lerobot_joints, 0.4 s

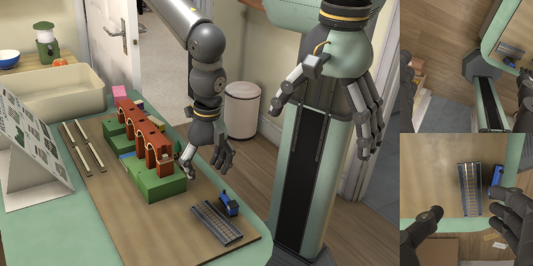R joints 87 14 -109 96 -70 -5 8, 471 -29 166, -1 0 -100, -96 28 1, 58, tips 0 -39 145, 23 37 147, 0 37 146, -23 37 147. L joints 134 32 -131 95 -72 34 -126, 562 255 444, 0 0 -100, 0 -100 0, 126, tips 0 76 145, 23 -74 147, 0 -74 147, -23 -74 147. Torso joints 886. Base. Camera 1055 432 729, -66 -54 -53, -65 76 2
{"right_j1.pos": 87.4, "right_j2.pos": 13.9, "right_j3.pos": -109.4, "right_j4.pos": 96.3, "right_j5.pos": -70.1, "right_j6.pos": -4.5, "right_j7.pos": 8.5, "right_grip.pos": 46, "right_thumb_x.pos": 0.0, "right_thumb_y.pos": -38.8, "right_thumb_z.pos": 144.7, "right_index_x.pos": 23.0, "right_index_y.pos": 36.8, "right_index_z.pos": 146.7, "right_middle_x.pos": 0.0, "right_middle_y.pos": 37.0, "right_middle_z.pos": 146.4, "right_ring_x.pos": -23.0, "right_ring_y.pos": 37.3, "right_ring_z.pos": 146.7, "left_j1.pos": 133.6, "left_j2.pos": 32.4, "left_j3.pos": -131.5, "left_j4.pos": 94.9, "left_j5.pos": -72.3, "left_j6.pos": 34.0, "left_j7.pos": -125.5, "left_grip.pos": 100, "left_thumb_x.pos": 0.0, "left_thumb_y.pos": 75.7, "left_thumb_z.pos": 144.9, "left_index_x.pos": 23.0, "left_index_y.pos": -74.1, "left_index_z.pos": 146.5, "left_middle_x.pos": 0.0, "left_middle_y.pos": -74.1, "left_middle_z.pos": 146.5, "left_ring_x.pos": -23.0, "left_ring_y.pos": -74.1, "left_ring_z.pos": 146.5, "t1.pos": 885.9, "forward.pos": 0.0, "left.pos": 0.0, "turn_left.pos": 0.0}

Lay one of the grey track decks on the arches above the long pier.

{"right_j1.pos": 82.1, "right_j2.pos": 1.2, "right_j3.pos": -112.7, "right_j4.pos": 80.2, "right_j5.pos": -65.6, "right_j6.pos": -4.0, "right_j7.pos": 4.9, "right_grip.pos": 47, "right_thumb_x.pos": 0.0, "right_thumb_y.pos": -39.1, "right_thumb_z.pos": 144.7, "right_index_x.pos": 23.0, "right_index_y.pos": 37.2, "right_index_z.pos": 146.8, "right_middle_x.pos": 0.0, "right_middle_y.pos": 37.0, "right_middle_z.pos": 146.5, "right_ring_x.pos": -23.0, "right_ring_y.pos": 37.7, "right_ring_z.pos": 146.7, "left_j1.pos": 133.6, "left_j2.pos": 32.4, "left_j3.pos": -131.4, "left_j4.pos": 94.8, "left_j5.pos": -72.4, "left_j6.pos": 34.1, "left_j7.pos": -125.5, "left_grip.pos": 100, "left_thumb_x.pos": 0.0, "left_thumb_y.pos": 75.8, "left_thumb_z.pos": 144.9, "left_index_x.pos": 23.0, "left_index_y.pos": -74.1, "left_index_z.pos": 146.5, "left_middle_x.pos": 0.0, "left_middle_y.pos": -74.1, "left_middle_z.pos": 146.5, "left_ring_x.pos": -23.0, "left_ring_y.pos": -74.1, "left_ring_z.pos": 146.5, "t1.pos": 885.2, "forward.pos": 0.2, "left.pos": -0.1, "turn_left.pos": 0.0}
